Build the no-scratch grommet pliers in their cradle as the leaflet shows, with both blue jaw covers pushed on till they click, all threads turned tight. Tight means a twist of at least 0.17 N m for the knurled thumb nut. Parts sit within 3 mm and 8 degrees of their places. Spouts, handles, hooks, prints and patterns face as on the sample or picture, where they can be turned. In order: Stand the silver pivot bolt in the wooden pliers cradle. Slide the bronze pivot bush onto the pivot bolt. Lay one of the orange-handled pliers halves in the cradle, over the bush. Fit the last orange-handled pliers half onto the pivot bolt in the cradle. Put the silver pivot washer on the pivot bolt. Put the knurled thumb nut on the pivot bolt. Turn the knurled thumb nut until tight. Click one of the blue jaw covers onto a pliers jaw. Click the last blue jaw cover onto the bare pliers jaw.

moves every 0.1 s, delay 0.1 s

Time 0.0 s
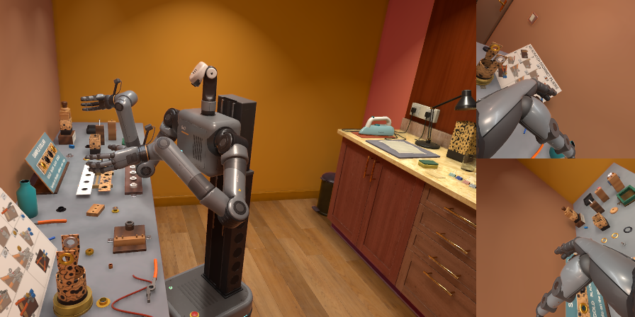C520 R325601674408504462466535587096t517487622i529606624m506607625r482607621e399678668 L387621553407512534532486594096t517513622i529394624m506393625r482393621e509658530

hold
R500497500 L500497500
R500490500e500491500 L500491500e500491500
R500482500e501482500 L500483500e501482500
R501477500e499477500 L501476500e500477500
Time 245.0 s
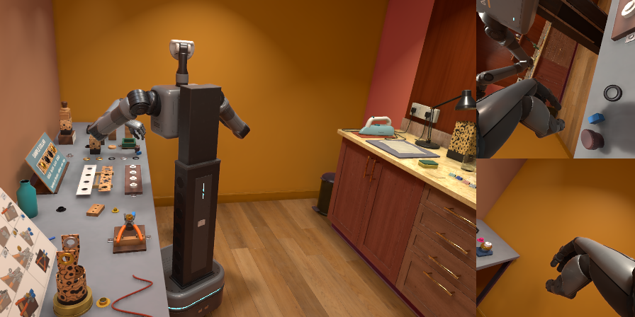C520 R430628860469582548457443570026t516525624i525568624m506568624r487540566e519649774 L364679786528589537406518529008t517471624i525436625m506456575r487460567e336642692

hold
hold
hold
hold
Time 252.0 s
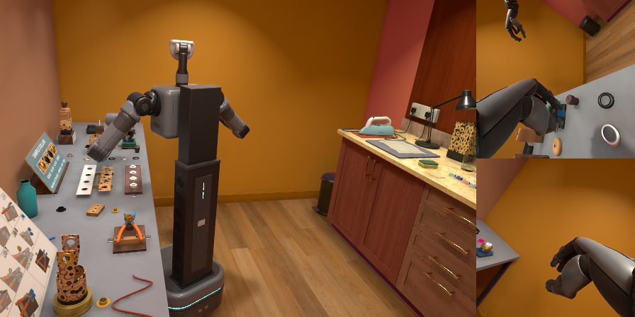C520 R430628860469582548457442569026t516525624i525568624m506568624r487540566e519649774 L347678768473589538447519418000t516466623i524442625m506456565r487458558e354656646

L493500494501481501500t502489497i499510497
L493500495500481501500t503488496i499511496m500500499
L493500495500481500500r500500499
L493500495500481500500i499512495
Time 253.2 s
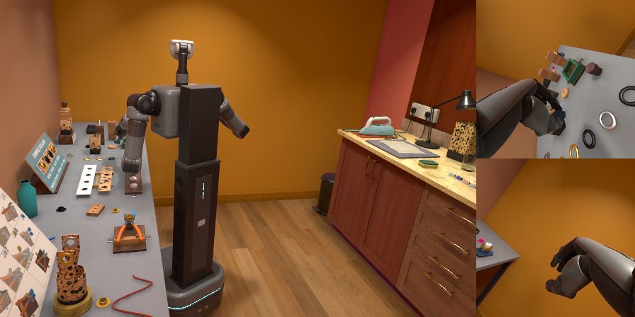C520 R430628860469582548457442569026t516525624i525568624m506568624r487540566e519649774 L336678760453588505527520406000t515465623i524442624m506455564r486457557e388670656

L493500495500482500500t503495499i500505499e495501509
L491499495500482500500t502494499i499506498r500500501e490500510
L491500496500482500500t502495499i499505499e495501513
L492500496500482501500m500500501e495501513
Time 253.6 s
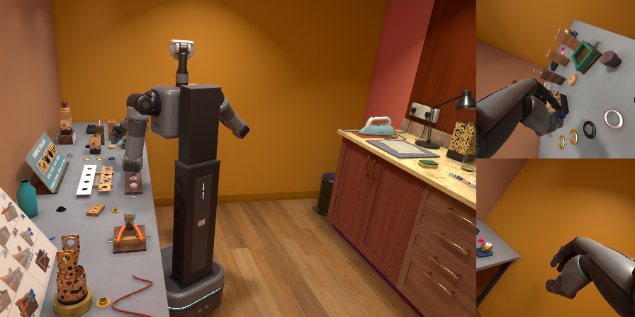C520 R430628860469582548457442569026t516525624i525568624m506568624r487540566e519649774 L333678758454588493549520415001t516466623i525442625m506455564r486457557e386671659

L494500497500485501500e491500510
L495499497500490500500m500500502r500501501e493500508
L497500498500495500500e498501505
Le500500502
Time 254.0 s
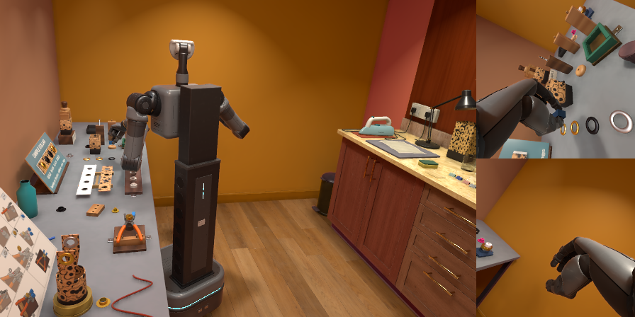C520 R430628860469582548457443569026t516525624i525568624m506568624r487540566e519650774 L331678756455588484565520427001t516466623i525441625m506455565r487458558e383671664

hold
hold
hold
B500500503
B500500509
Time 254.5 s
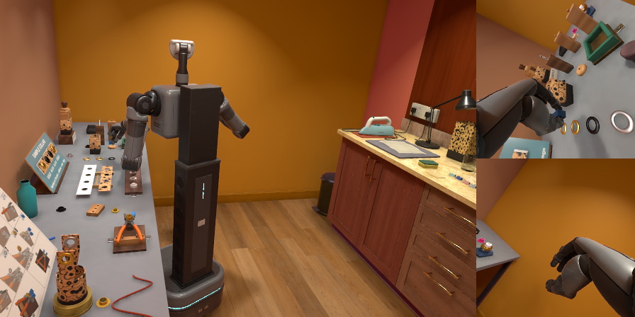C520 R430628860469582548457442569026t516525624i525568624m506568624r487540566e518649774 L331678756455588484565520427001t516466623i525441625m506455566r487458558e383671664

B499500517
B499500525
R499500499 B499500531
B498500537
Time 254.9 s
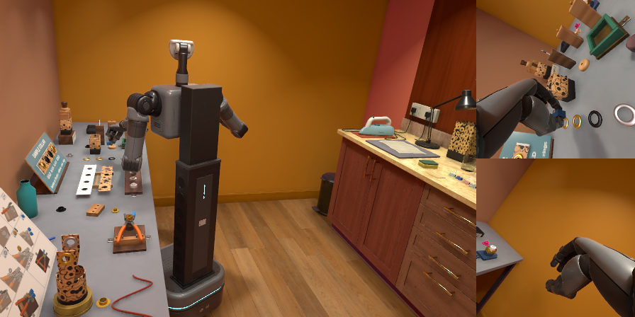C520 R424628859467582547454442567026t516525624i525568624m506568624r487540566e515649777 L328678751456588482568520430001t516466623i525441625m506455566r487458558e385671661

R499500500 L499500499 B498500542
R499499500 B498500548
B498500554
L500500500500499500500 B497500559
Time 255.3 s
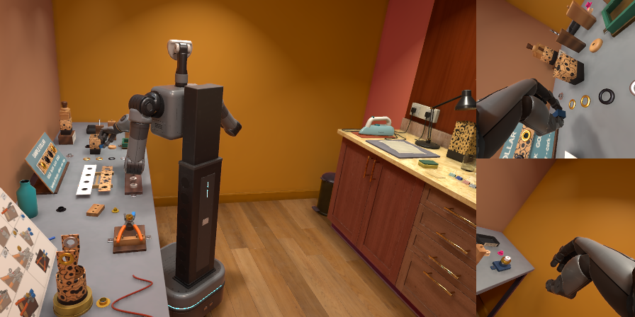C520 R400628853460582542444442560026t516525624i525568624m506568624r487540566e501649787 L322678732459588476578520440001t516466623i525441625m506455566r487458558e392671650

B497500563
B497500567
R500500499 L500500499 B497500572
B497500576
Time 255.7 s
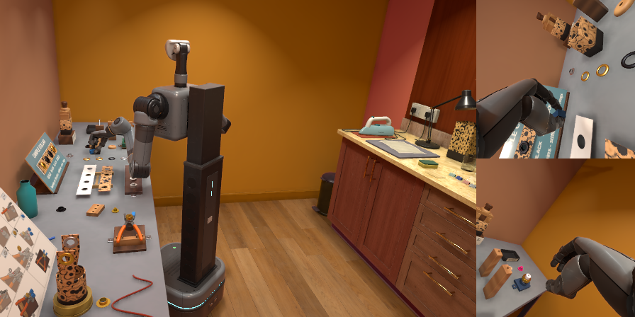C520 R371628840453582533434442548026t516525624i525568624m506568624r487540566e482650795 L318678707464588468588520457001t516466623i525441625m506455566r487458558e403671640

B497500579
B496500581
B496500583
B496500584
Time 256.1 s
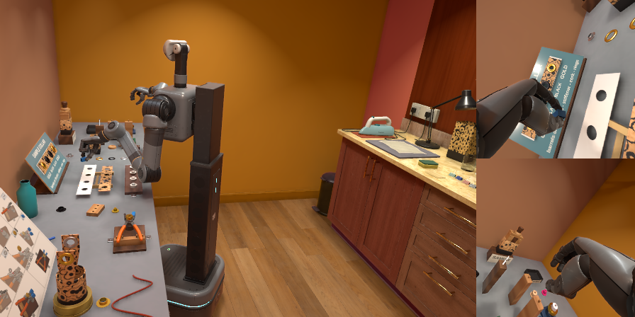C520 R340628817447582521424443531026t516525624i525568624m506568624r487540566e458650800 L320678675473588461596520480001t516466623i525441625m506455566r487458558e419671631

B496500585
B496500586
B497500586
R500499499 B497500585
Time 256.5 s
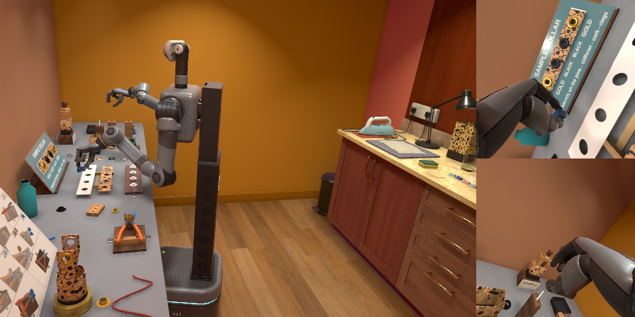C520 R313628785443582507419443511026t516525624i525568624m506568624r487540566e432650799 L330678643484588455598520505001t516466623i525441625m506455566r487458558e437671625

B496500583
B496500581
B496500578
R501500501 B497500575
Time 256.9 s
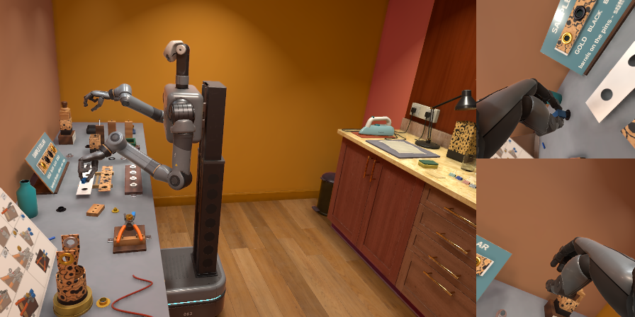C520 R296628749443582492419443490026t516525624i525568624m506568624r487540566e408650792 L348678615495588453594520529001t516466623i525441625m506455566r487458558e456671624

B497500572
B497500568
B497500564
B497500559
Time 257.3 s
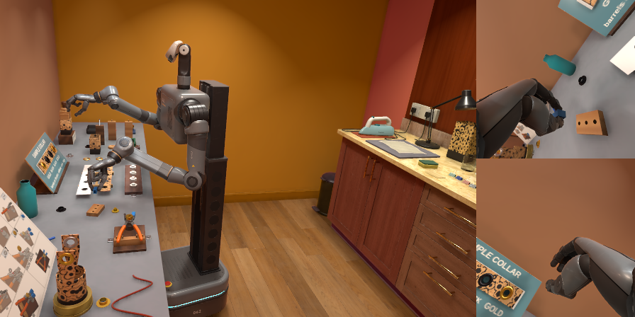C520 R289628715446582481423443473026t516525624i525568624m506568624r487540566e390650781 L368678595506588453586520548001t516466623i525441625m506455566r487458558e471671627

B497500553
B498500547
R500500501 B498500542
B498500536
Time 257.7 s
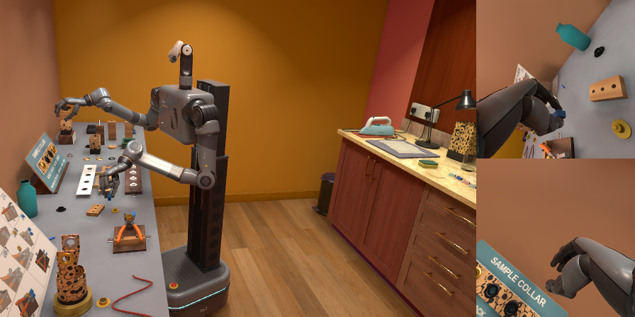C520 R289628690450582472428442461026t516525624i525568624m506568624r487540566e378650771 L386678584513588454577520561001t516466623i525441625m506455566r487458558e482671631

R500500501 B499500529
L500499501 B499500522
L499500501 B499500516
R500500502 L498500501t500495499 B499500509
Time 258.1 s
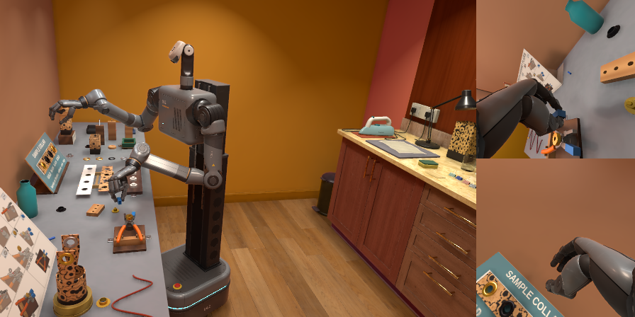C520 R290628677452582468431443455026t516525624i525568624m506568624r487540566e373650766 L395678579517588455572520567001t516466623i525441625m506455566r487458558e487671633

hold
hold
hold
hold
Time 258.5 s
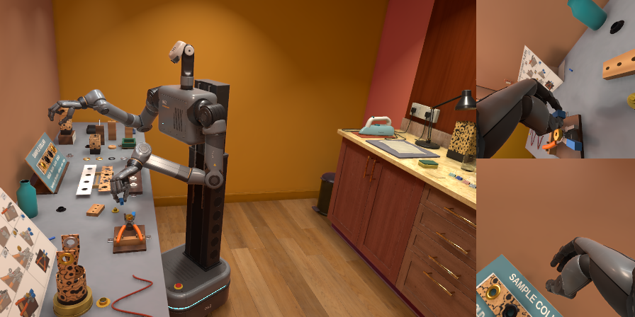C520 R290628675452582468432442455026t516525624i525568624m506568624r487540566e373649766 L396678579517588456571520568001t515466624i525442625m506455566r487458558e487671634

L500500500500502500500
L500499499499503500500
L500499499499504500500
L500500499499504500500
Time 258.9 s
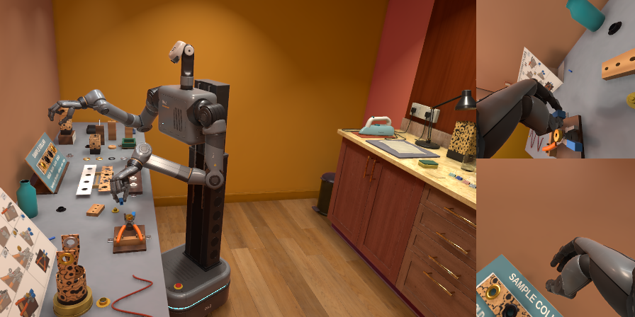C520 R290628676452582468432442455026t516525624i525568624m506568624r487540566e374649766 L396678578516588454573521565001t515466624i525442625m506455566r487458558e488671633

L500500499499503499500
hold
L500500500500501500500t503495499i500506498
hold
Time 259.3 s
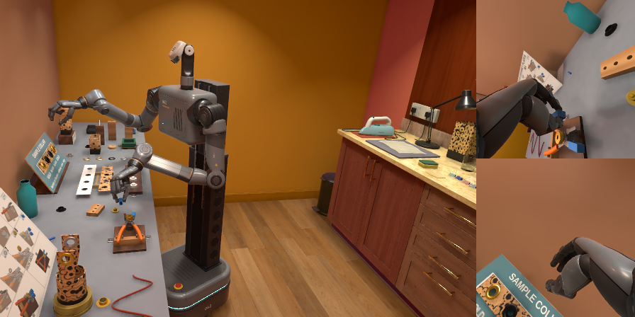C520 R290628676452582468432442455026t516525624i525568624m506568624r487540566e374649766 L396678578515587453576521562001t515466624i525442625m506455566r487458558e489670632

hold
R500500499
R500500499
hold
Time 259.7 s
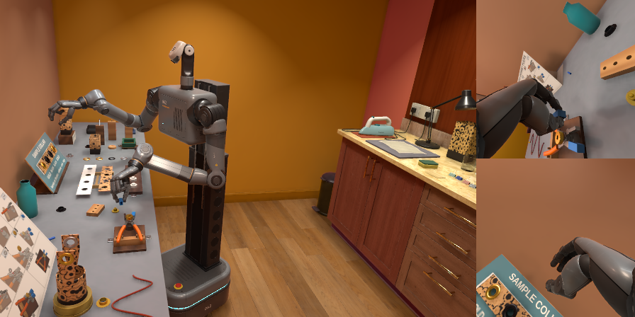C520 R290628675452582468432442455026t516525624i525568624m506568624r487540566e373650766 L396678578515587453576521562001t516466624i524442625m506455566r487458558e489670632

hold
L502509505502499500500
L503518509503498499500
L503521510503498499500
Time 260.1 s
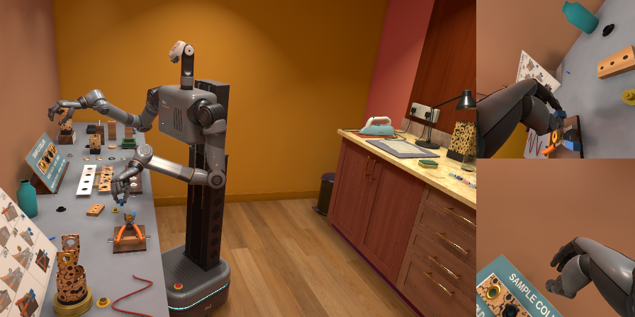C520 R290628675452582468432442455026t516525624i525568624m506568624r487540566e373650766 L397682580516588455575519563001t516466624i524442625m506455566r487458558e490671634

L503519507502499499500
L502516503
L501513501501500500500t501495498
L501511499
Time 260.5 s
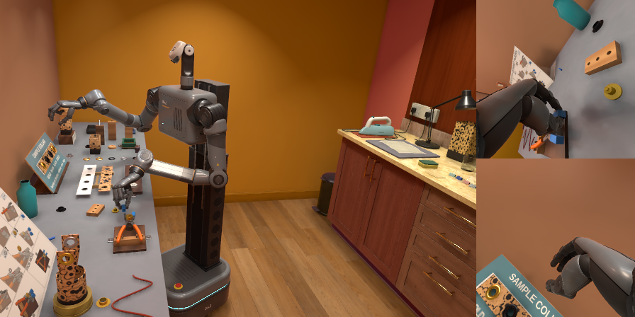C520 R290628675452582468432442455026t516525624i525568624m506568624r487540566e373650766 L397689582517589458574517565002t516466624i524442625m506455566r487458558e492671636

L501510498
L501506497
L502502495
L502500495
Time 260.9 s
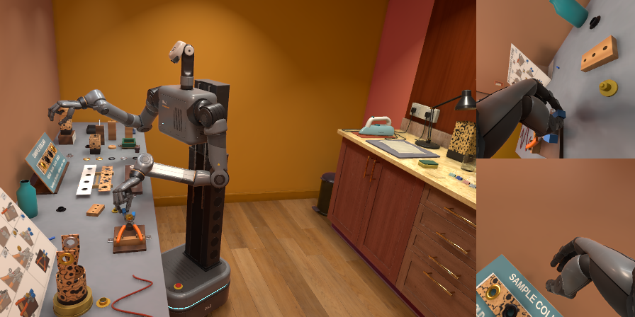C520 R290628675452582468432442455026t516525624i525568624m506568624r487540566e373650766 L398692581517589458574517565002t516466623i524442625m506455566r487458558e493670636

L502500495
L502500495
L502500495
hold
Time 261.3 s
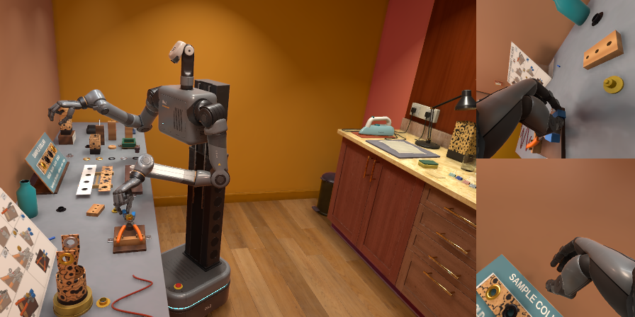C520 R290628675452582468432442455026t516525624i525568624m506568624r487540566e373650766 L399692579517589458574517565002t516466623i524442625m506455566r487458558e494670635

hold
hold
L502500497t501490497i499510496r500500501
L503500493t502484495i499515493
L503500491t502483494i498517492m500500499r500499499
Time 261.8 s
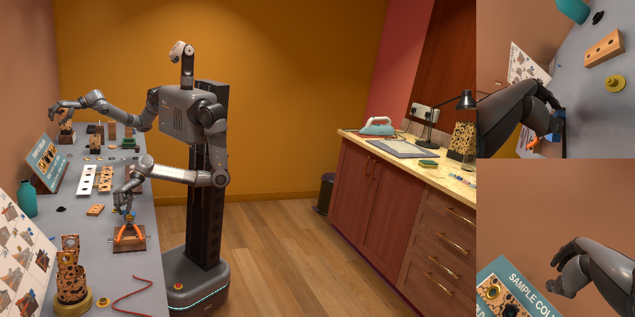C520 R290628675452582468432442455026t516525624i525568624m506568624r487540566e373650766 L399692578517589458574517565001t516466623i524443625m506455566r487458559e494670635

L503500491t503482494i499516493m500500498
L503500492r500499498
L503500493t504478492i498518491
L503500493t505475490i498522489
